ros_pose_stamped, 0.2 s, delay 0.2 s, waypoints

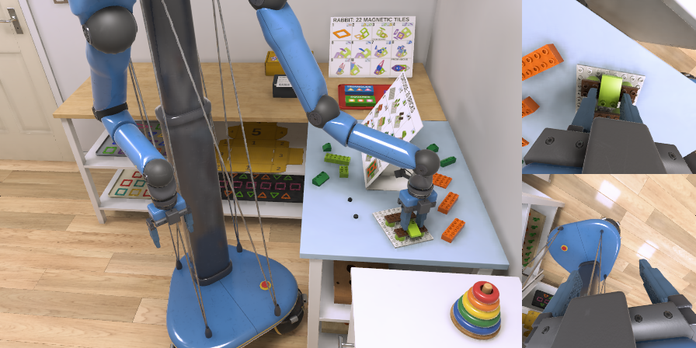R 180 -212 863, 0 0 -100, 0 -100 0, 94. L 525 409 818, 0 0 -100, -35 -94 0, 39. Base. Camera 1100 -466 1756, -68 42 -60, 55 83 -5
right_pose: {position: {x: 0.1803, y: -0.2119, z: 0.8631}, orientation: {x: 1.000, y: 0.000, z: 0.000, w: 0.000}}
right_gripper: {position: 0.0940}
left_pose: {position: {x: 0.5252, y: 0.4092, z: 0.8185}, orientation: {x: 0.984, y: -0.180, z: -0.002, w: 0.000}}
left_gripper: {position: 0.0395}
base: {forward: 0.0000, left: 0.0000, turn_left: 0.000}

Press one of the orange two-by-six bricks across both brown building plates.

right_pose: {position: {x: 0.1799, y: -0.2124, z: 0.8632}, orientation: {x: 1.000, y: 0.000, z: 0.000, w: 0.000}}
left_pose: {position: {x: 0.5399, y: 0.4375, z: 0.8662}, orientation: {x: 0.957, y: -0.289, z: -0.002, w: 0.000}}
left_gripper: {position: 0.0505}
base: {forward: 0.0001, left: 0.0003, turn_left: 0.000}
